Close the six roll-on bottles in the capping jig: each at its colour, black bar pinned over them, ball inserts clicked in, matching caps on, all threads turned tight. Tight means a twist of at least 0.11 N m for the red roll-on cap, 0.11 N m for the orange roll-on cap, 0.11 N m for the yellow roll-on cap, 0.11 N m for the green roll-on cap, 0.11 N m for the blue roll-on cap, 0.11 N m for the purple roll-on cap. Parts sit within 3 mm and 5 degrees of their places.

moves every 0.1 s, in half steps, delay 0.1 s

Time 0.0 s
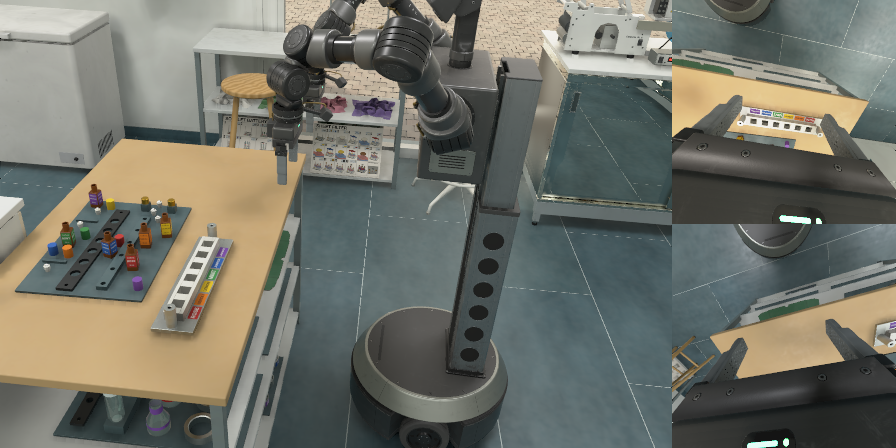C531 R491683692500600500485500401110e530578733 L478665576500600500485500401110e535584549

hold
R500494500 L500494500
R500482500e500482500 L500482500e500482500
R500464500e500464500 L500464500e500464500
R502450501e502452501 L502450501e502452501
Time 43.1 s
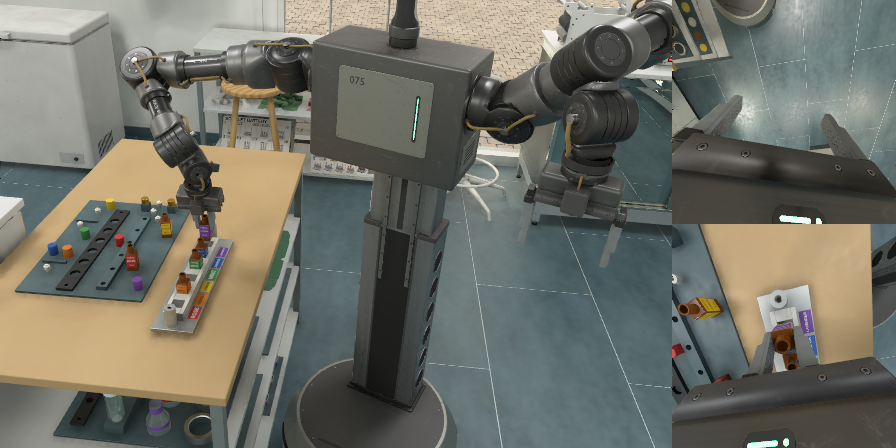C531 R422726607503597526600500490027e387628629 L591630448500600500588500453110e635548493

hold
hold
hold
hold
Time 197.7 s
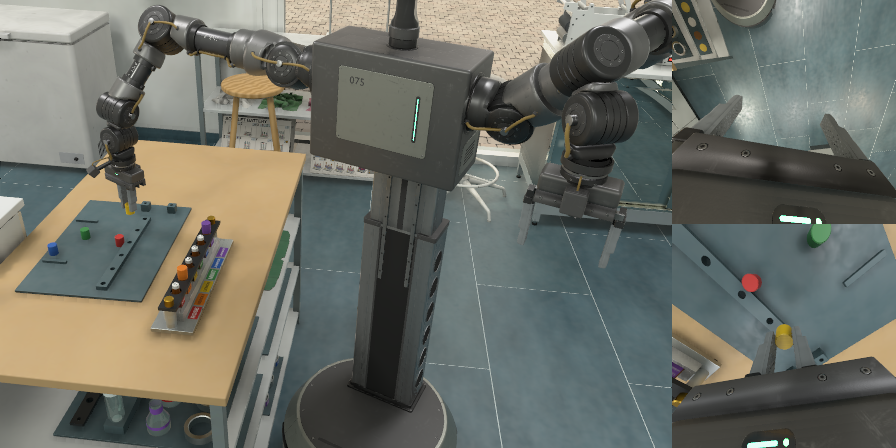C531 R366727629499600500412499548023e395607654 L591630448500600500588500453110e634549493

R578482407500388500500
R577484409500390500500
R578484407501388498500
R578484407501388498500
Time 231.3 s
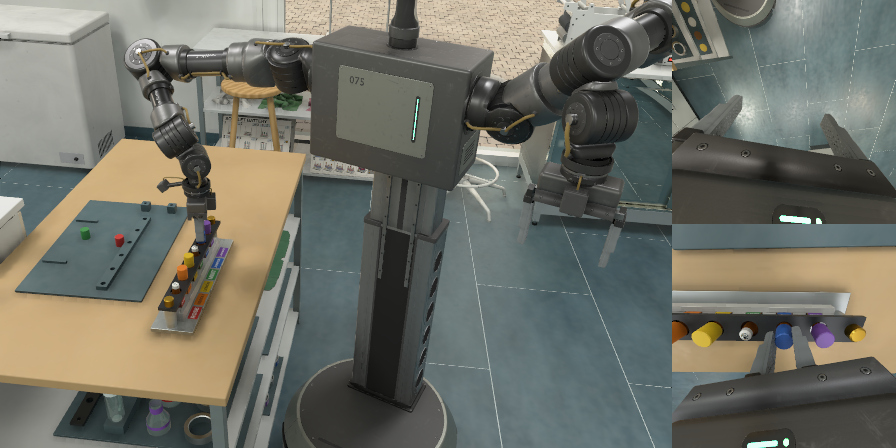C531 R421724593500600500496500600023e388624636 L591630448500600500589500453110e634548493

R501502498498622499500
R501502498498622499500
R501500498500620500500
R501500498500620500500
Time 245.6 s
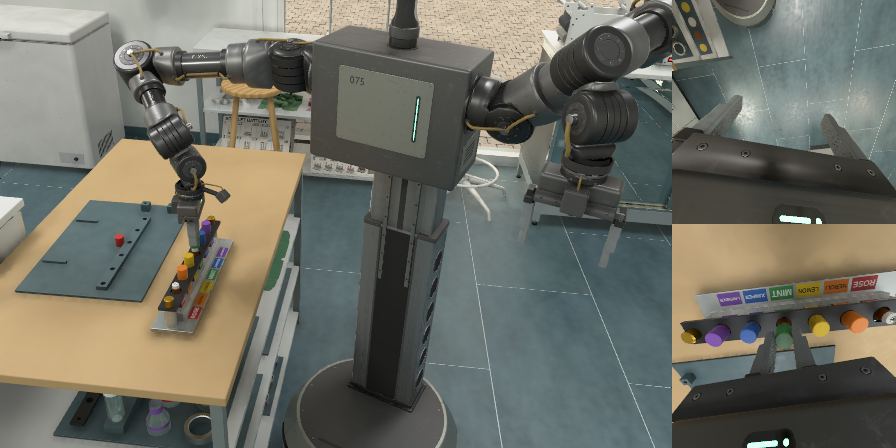C531 R420720581500600499502499400023e386622623 L591630448500600500589500453110e634548493

R500520500
R500512500
hold
hold
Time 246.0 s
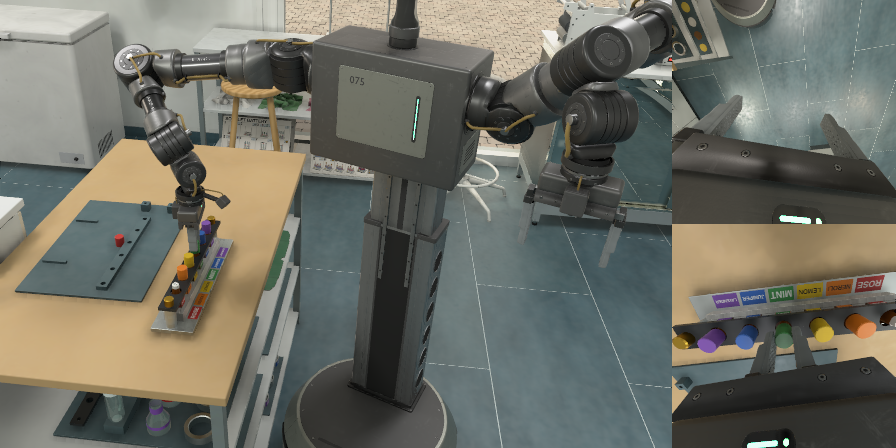C531 R420723581500600500502500400023e386624623 L591630448500600500589500453110e634548493

hold
hold
R500502500500548500500
R500504500500596500500
R500504500500622500500e498498496
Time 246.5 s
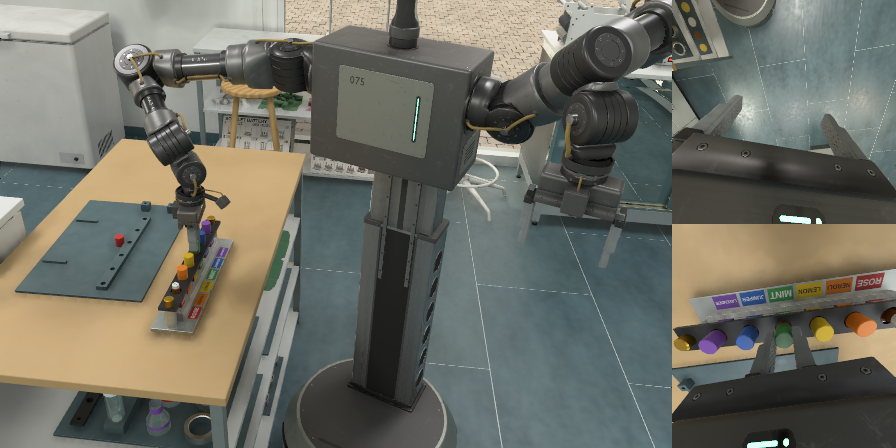C531 R420723581500600500491500400023e386624623 L591630448500600500589500453110e634548493

R500504500500622500500
R500504500500624500500
R500504500498624499500
R500504500498624499500
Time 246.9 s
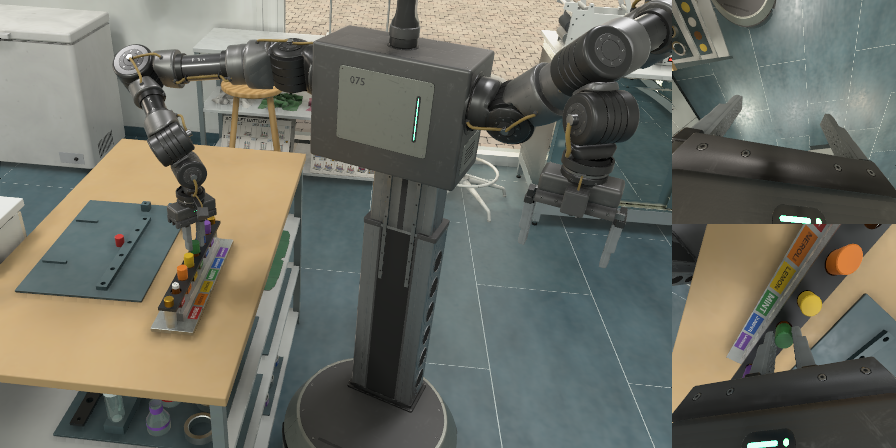C531 R420723581499600500420500441023e386624622 L591630448500600500589500453110e634548493

R500504500500624500500e498498496
R500504500500626500500
R500504500500626500500
R500504500500624500500
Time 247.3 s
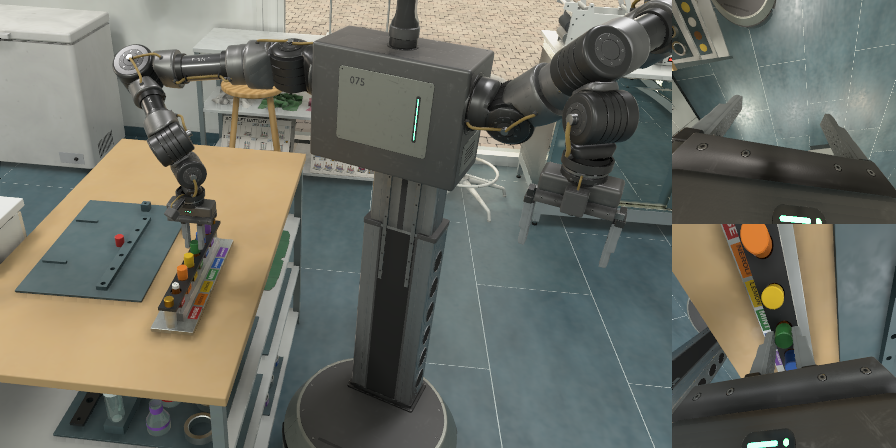C531 R420723581500600500403500523023e385624622 L591630448500600500589500453110e634548493

R500504500500624500500
R500504500500624500500e497498501
R499504502500626500500
R500504500500624500500
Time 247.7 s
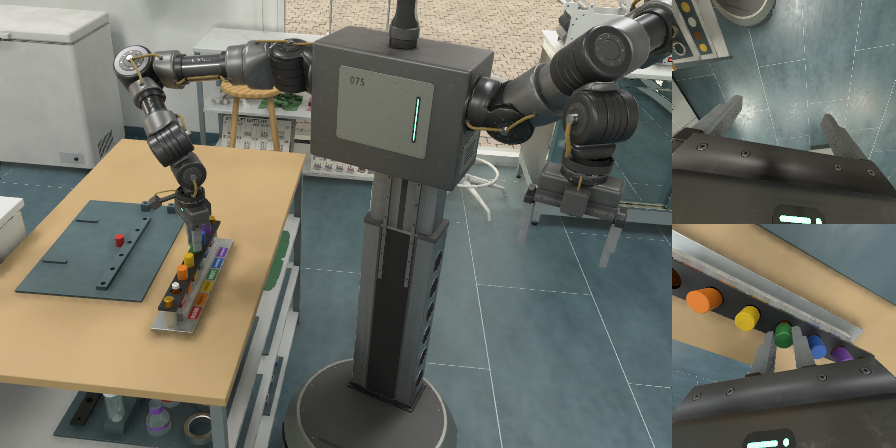C531 R420723581500600500455500589023e386625622 L591630448500600500589500453110e634548493

R500504500500624500500
R499504502500624500500e501500498
R499504502500624500500
R500504500500626500500
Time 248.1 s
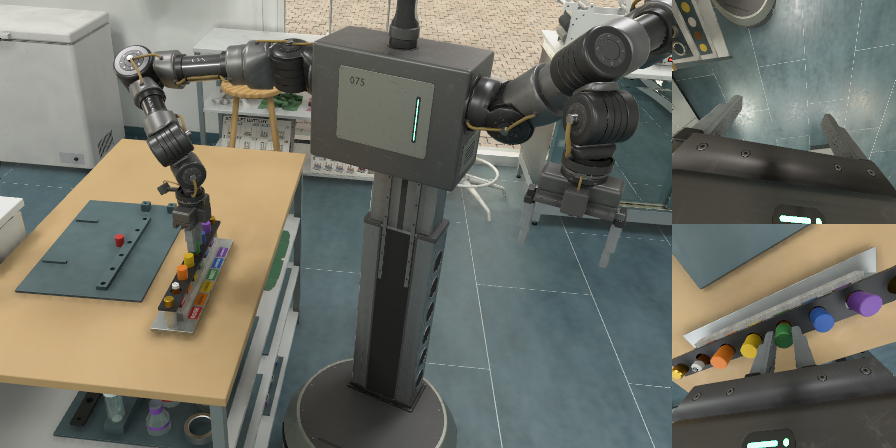C531 R420723581500600500538500593023e386625622 L591630448500600500589500453110e634548493

R500504500500626500500
R500504500500624500500e497498501
R500504500500624500500
R500504500500624500500
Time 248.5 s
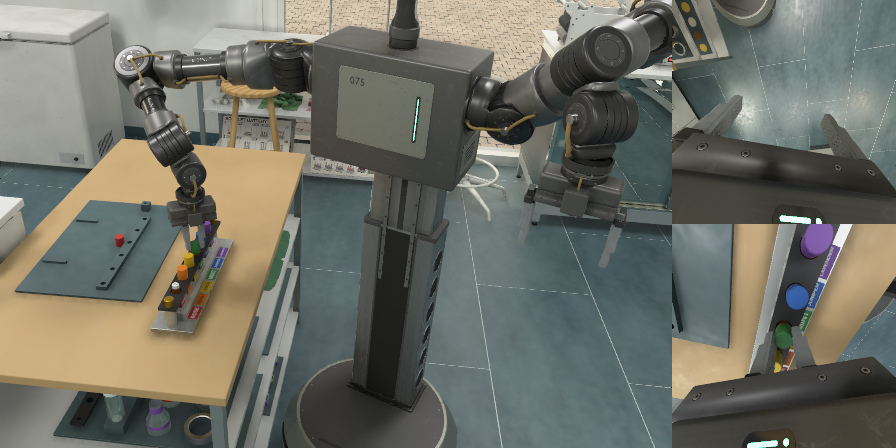C531 R420723581500600500595500531023e386625622 L591630448500600500589500453110e634548493

R500504500500624500500
R500504500498624499500
R500504500498618499500e500496500
R500502500500576500500
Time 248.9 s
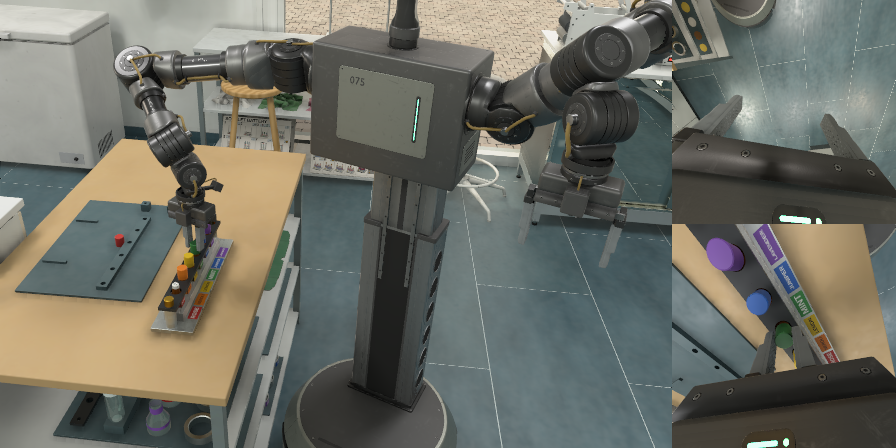C531 R420723581500600500585500448023e386625623 L591630448500600500589500453110e634548493

R500502500501532498500
hold
hold
hold
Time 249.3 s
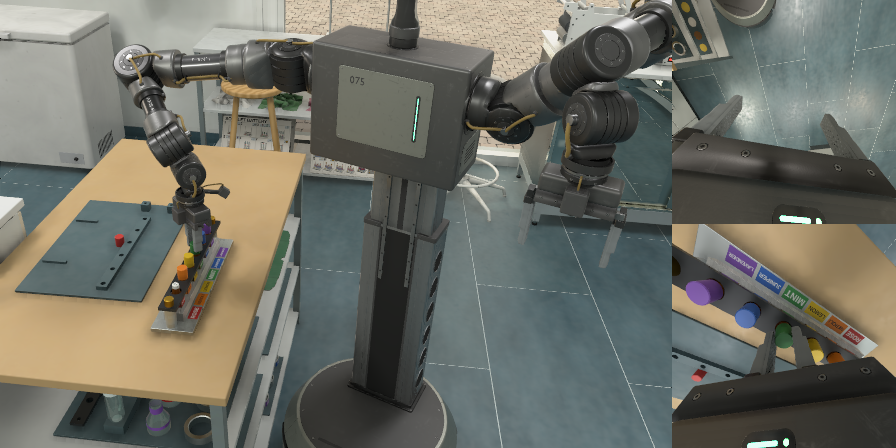C531 R420723581500600500563500423023e386624622 L591630448500600500589500453110e634548493

R500500500
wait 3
R500500500500500500510
R500500500500500500508
hold
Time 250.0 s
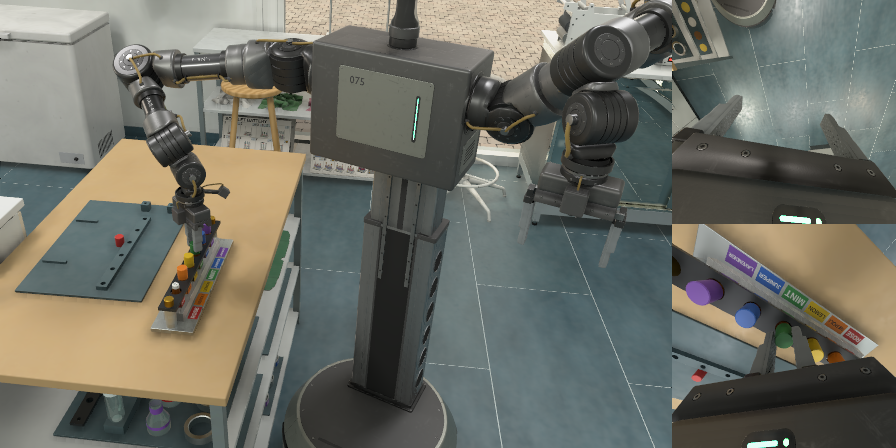C531 R420723581500600500563500423023e386624622 L591630448500600500589500453110e634548493

hold
R500500500500482500500
R500502500500438500500
R502502501500396500500
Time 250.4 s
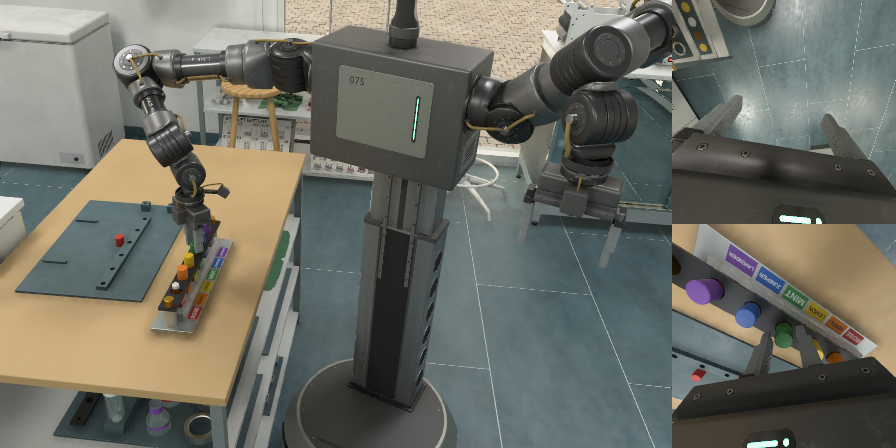C531 R420723580500600500566500425031e386624622 L591630448500600500589500453110e634548493

R502502501500378500500
R500500500500376500500
R499500502500374500500e499496497
R499500502500374500500
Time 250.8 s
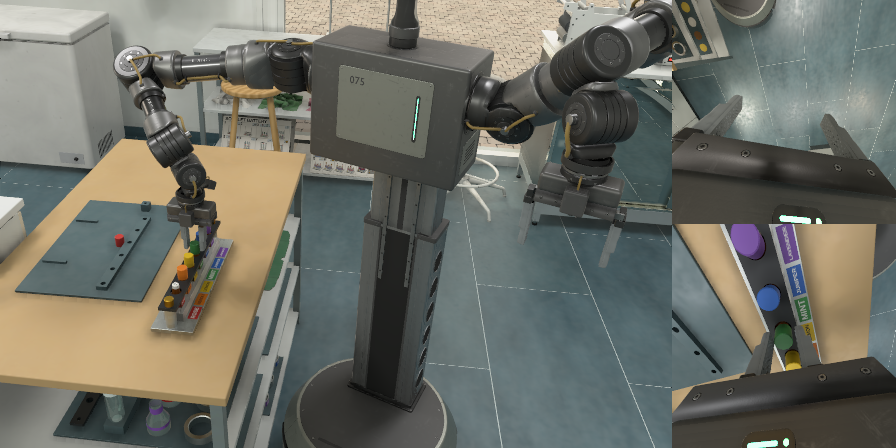C531 R420724581500600500600500493031e386625622 L591630448500600500589500453110e634548493

R500500500500374500500
R500500500500374500500
R500500500500374500500
R500500500500376500500e499498497
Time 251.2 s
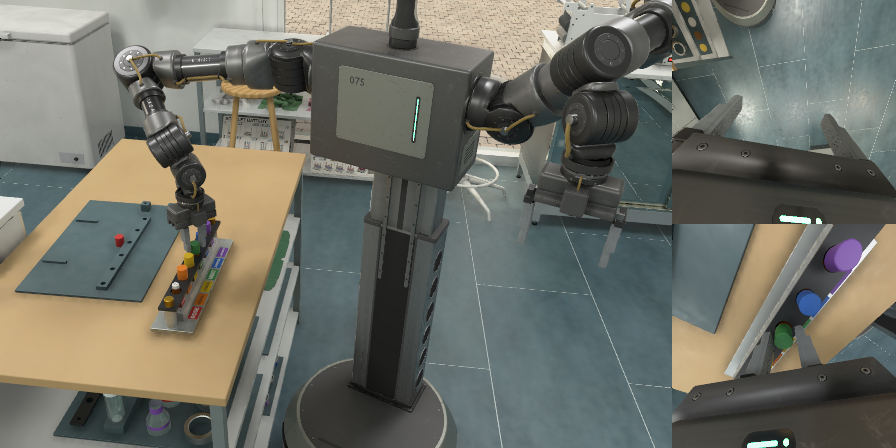C531 R420724581500600500568500573031e386625622 L591630448500600500589500453110e634548493

R500500500500374500500
R500500500500374500500
R500500500500376500500e497496501
R500500500500374500500
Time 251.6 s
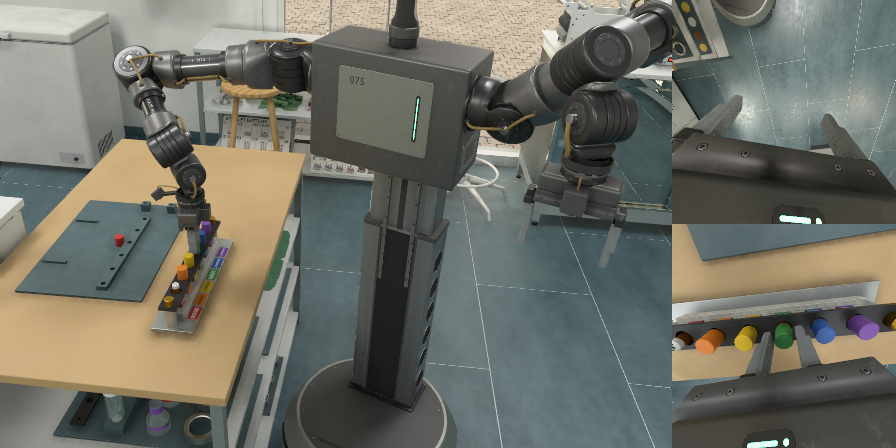C531 R420724581500600501487499599031e386625622 L591630448500600500589500453110e634548493

R500500500500376500500
R500500500500392500483
R500498500498438499500
hold
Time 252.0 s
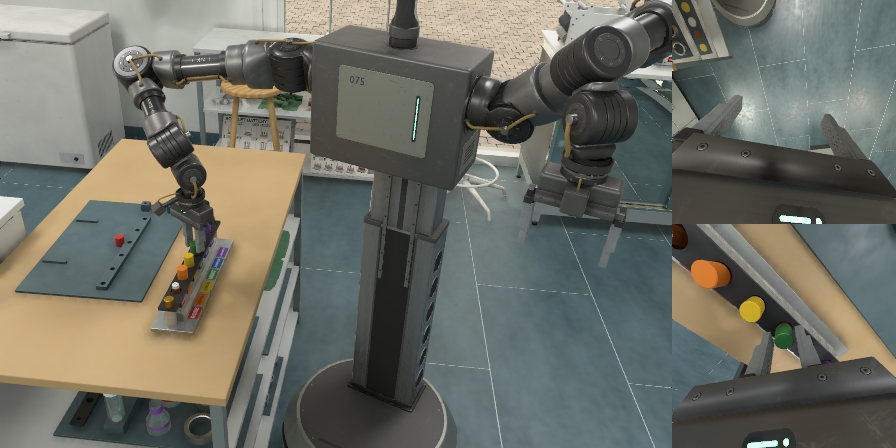C531 R420724581500600501417499556031e386625621 L591630448500600500589500453110e634548493

hold
hold
hold
hold
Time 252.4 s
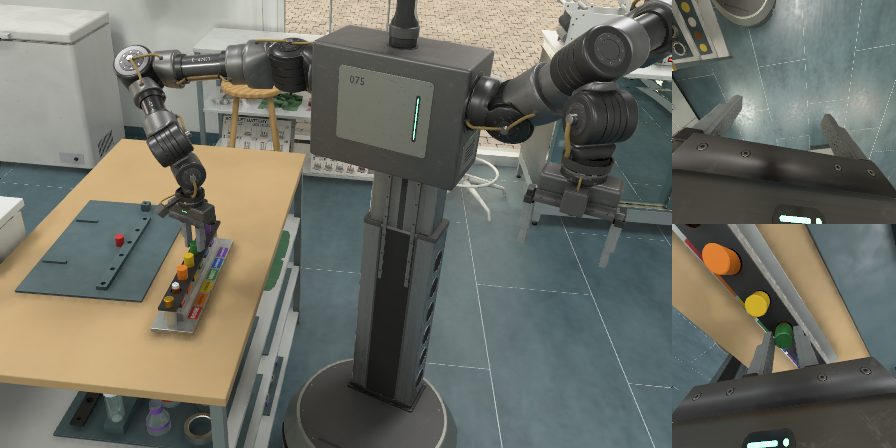C531 R420724581500600500412500548023e386625622 L591630448500600500589500453110e634548493

hold
R500500500500518500500
R500502500500560500500e499496494
R500502500500600500500
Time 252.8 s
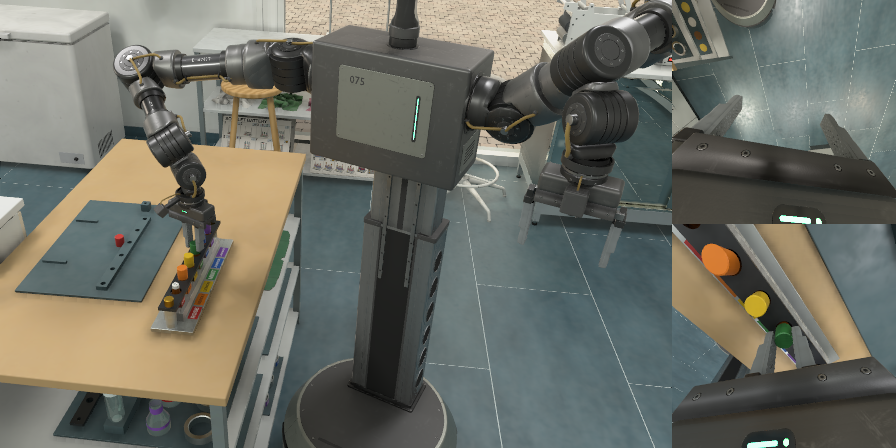C531 R420724581500600500414500551023e386625622 L591630448500600500589500453110e634548493

R500502500500618500500
R500502500500622500500
R500502500500622500500
R500502500500620500500
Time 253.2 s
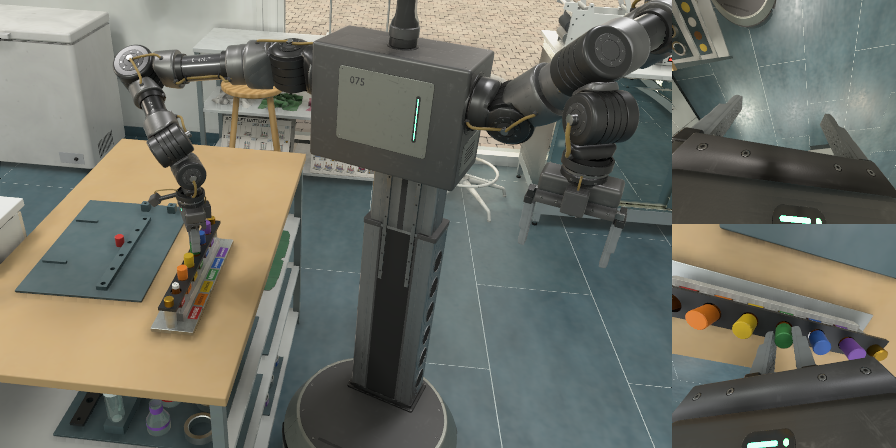C531 R420724581500600500473500596023e386625622 L591630448500600500589500453110e634548493

R500502500500620500500e501500494
R500502500500620500500
R500502500500620500500
R500502500500620500500
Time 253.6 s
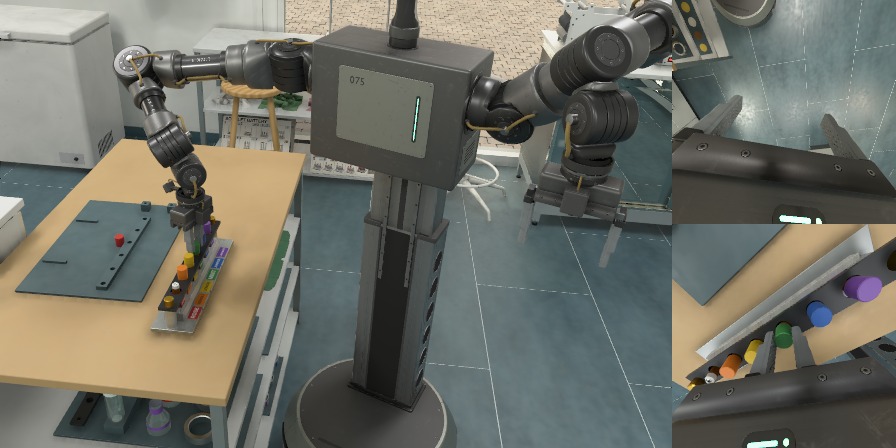C531 R420724581500600500554500584023e386625622 L591630448500600500589500453110e634548493

R500502500500620500500e497498501
R500502500498622499500
R500502500500620500500
R500502500500620500500
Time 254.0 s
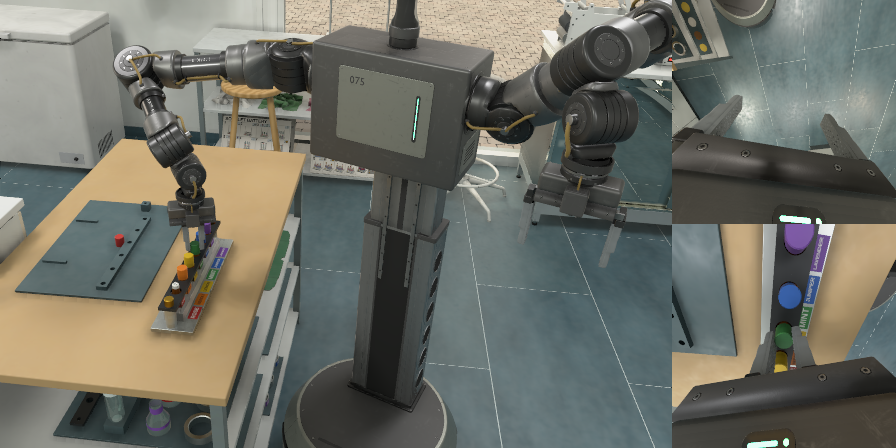C531 R420724581500600500599500514023e386625622 L591630448500600500589500453110e634548493

R500502500500620500500e498498499
R500502500498608499500
R500502500500580500500
R502502501500550500510
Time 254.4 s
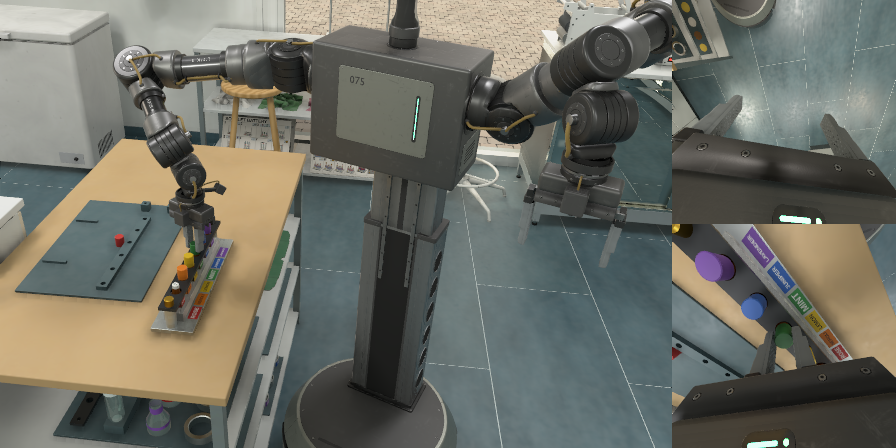C531 R420724581500600500578500438023e386625622 L591630448500600500589500453110e634548493

R502502501500522500508
hold
hold
R500500500500482500500
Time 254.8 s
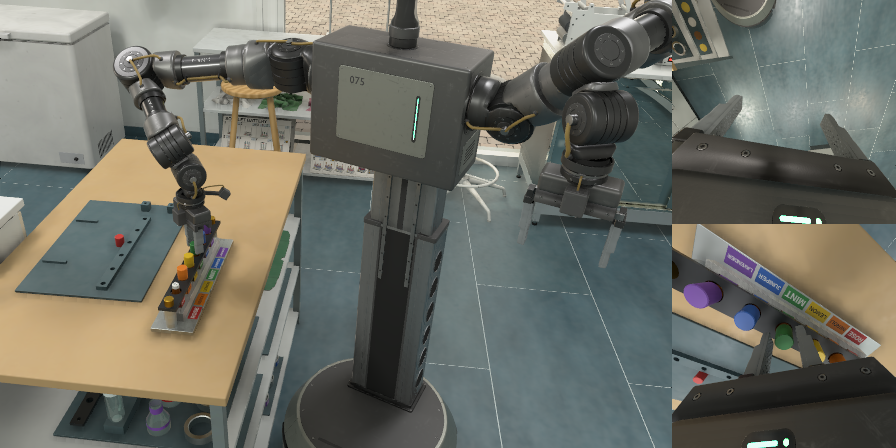C531 R420724581500600500562500422031e386625622 L591630448500600500589500453110e634548493

R500500500500440500500
R500500500500400500500
R500498500500382500500e498494499
R500498500500380500500
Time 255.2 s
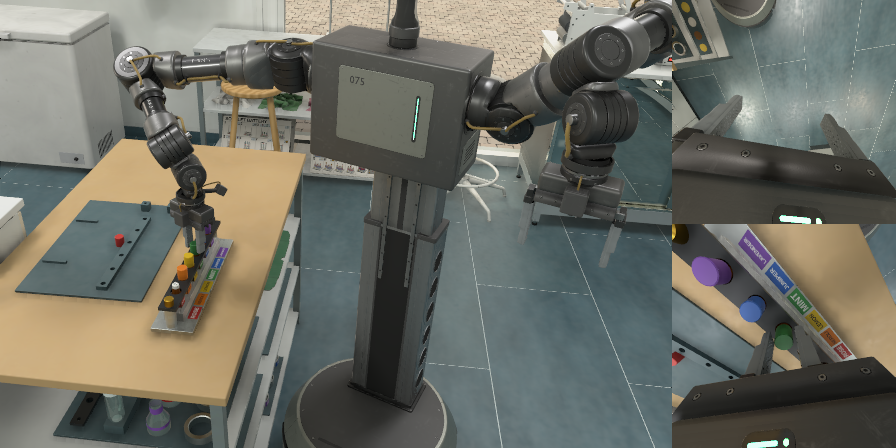C531 R420724581500600500586500450031e386625622 L591630448500600500589500453110e634548493

R501500498500380500500
R500502500500380500500
R500500500500380500500
R499498502500380500500e499494497
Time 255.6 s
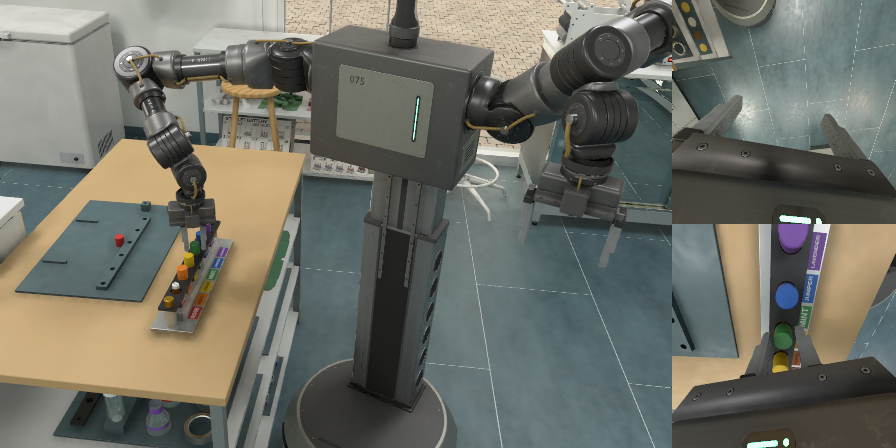C531 R420724581500600500595500531031e386625622 L591630448500600500589500453110e634548493

R500500500500380500500
R500500500500380500500
R500500500500380500500
R500500500500380500500
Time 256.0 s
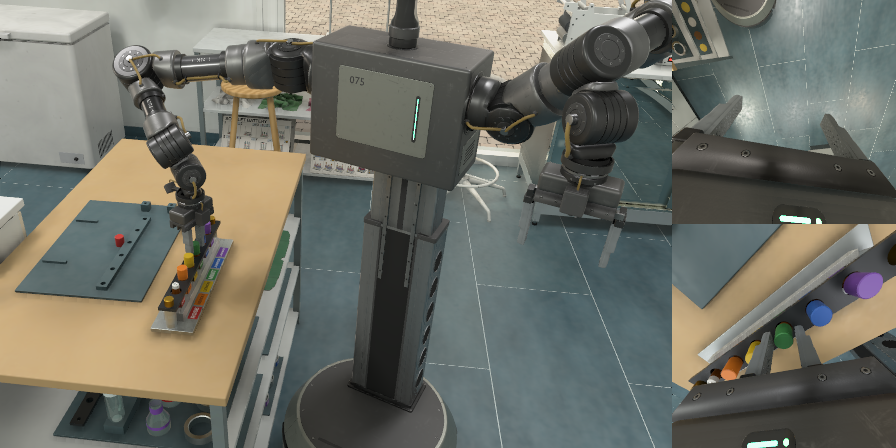C531 R420724581500600500539500592031e386625622 L591630448500600500589500453110e634548493

R500500500500380500500
R500500500500382500500e499498497
R500500500500380500500
R500500500500380500500
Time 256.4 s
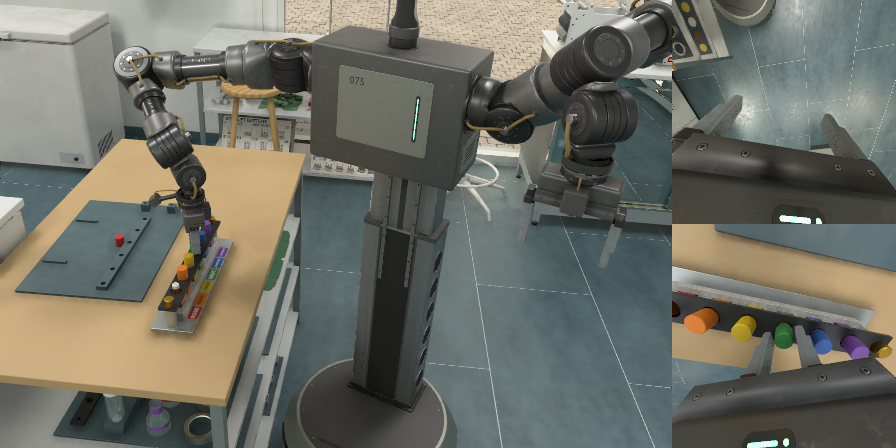C531 R420724581500600500458500591031e386625622 L591630448500600500589500453110e634548493

R500500500500380500500e497496501
R500500500500398500483
R500500500500440500500
hold
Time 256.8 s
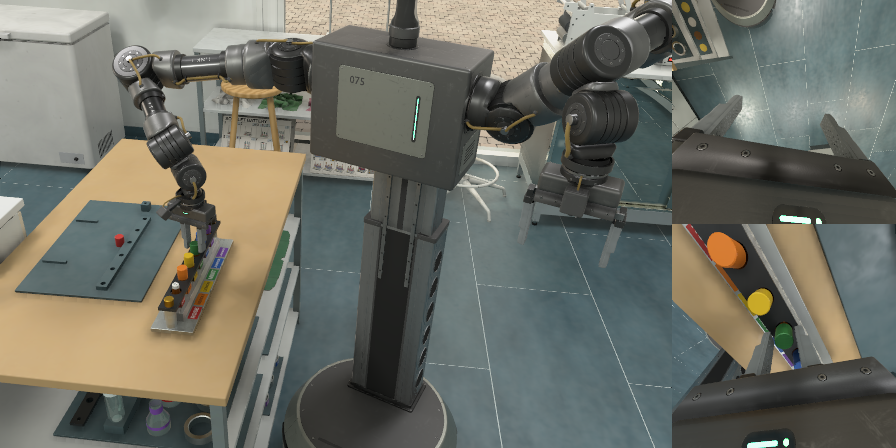C531 R420724581500600500405500532030e386625621 L591630448500600500589500453110e634548493

hold
R500500500498520499500
R500500500500564500500
R500500500500604500500
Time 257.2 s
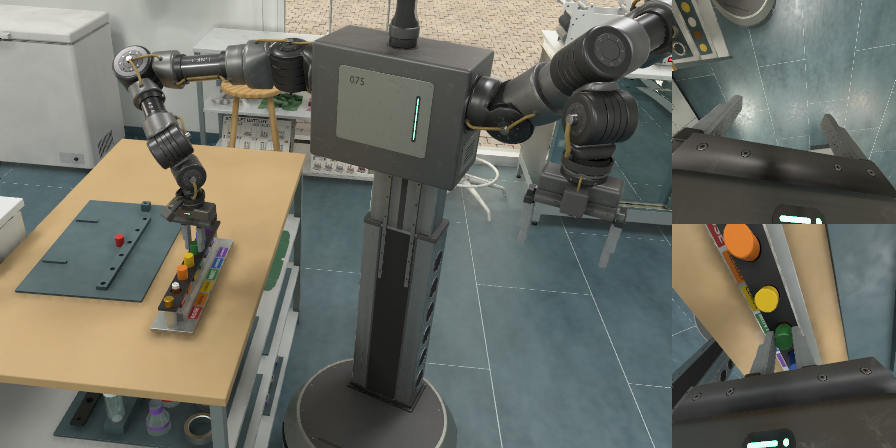C531 R420724581500600500404500527023e386625622 L591630448500600500589500453110e634548493

R500500500500622500500e498496499
R500500500500624500500
R502500501500626500500
R502500501500624500500
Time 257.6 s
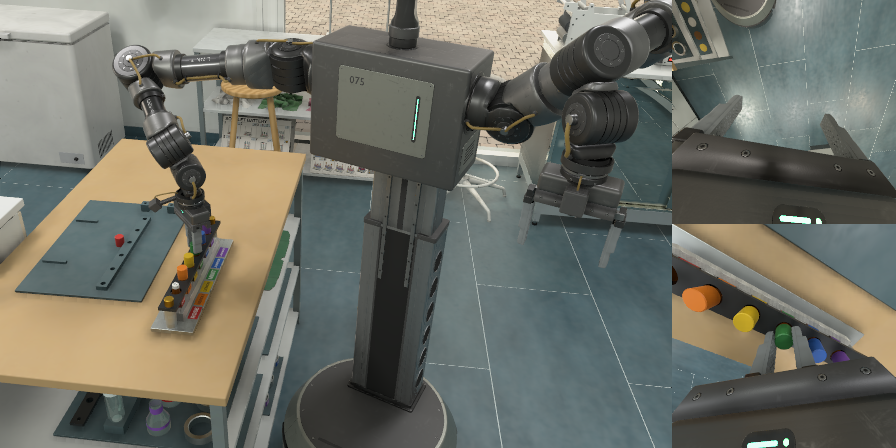C531 R419724581500600500451500587023e386624622 L591630448500600500589500453110e634548493

R500500500500624500500
R500500500500626500500
R500500500500626500500e500498496
R500500500500624500500
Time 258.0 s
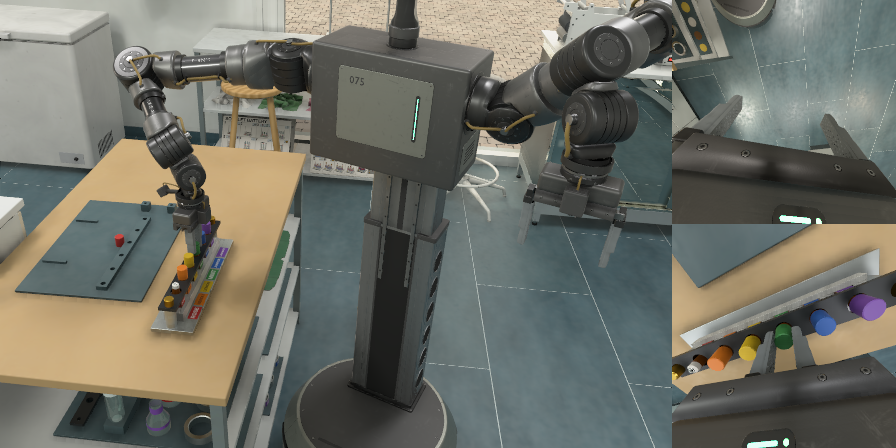C531 R420725581500600500536500593023e386625622 L591630448500600500589500453110e634548493

R500500500501626498500
R500500500500626500500
R500500500500626500500e501500498
R502500501500618500500
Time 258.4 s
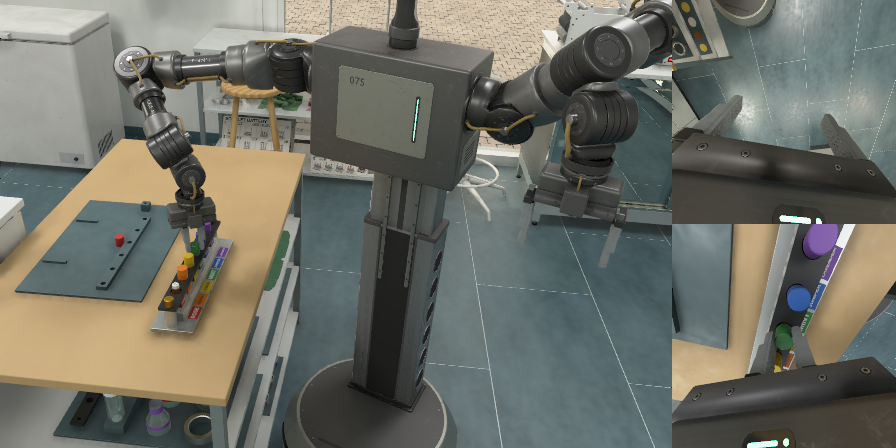C531 R419725581500600500595500532023e386625622 L591630448500600500589500453110e634548493

R500500500500606500500
R500500500500586500500
R500500500500566500500
R500500500500544500500
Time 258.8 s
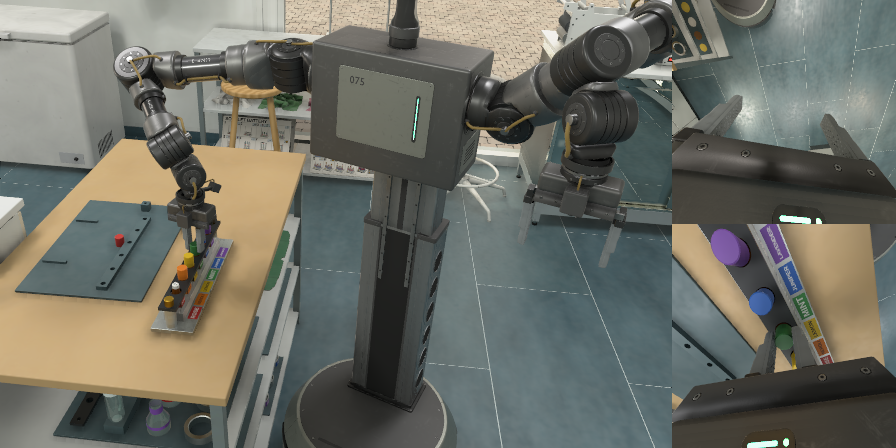C531 R420725581500600500591500459023e386626622 L591630448500600500589500453110e634548493

R500500500500522500500
hold
R500500500500502500500
hold
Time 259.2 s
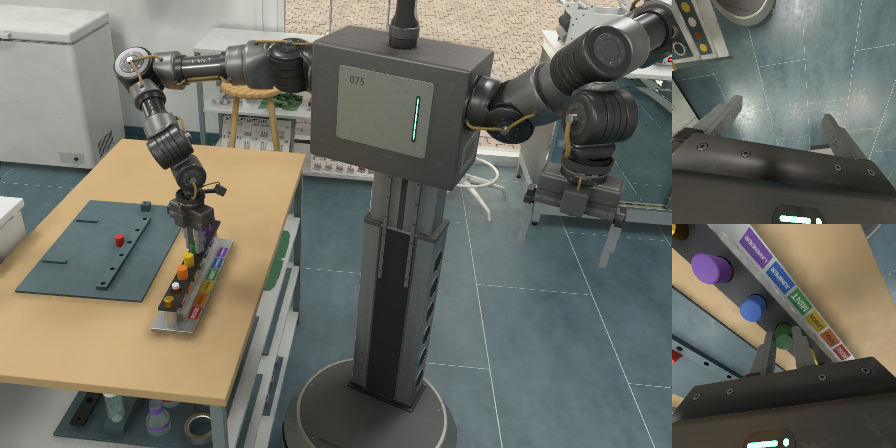C531 R420725581500600500582500442023e386626622 L591630448500600500589500453110e634548493

R500500500500502500510
hold
hold
hold
hold
